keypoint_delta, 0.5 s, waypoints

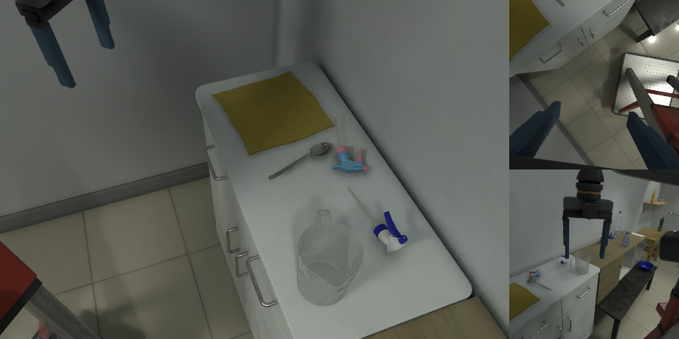R -284 479 620, 2 100 1, -40 2 -91, 100. Camera 869, 0 78 62, 100 0 0

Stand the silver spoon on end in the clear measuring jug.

R567588501503486483586501569
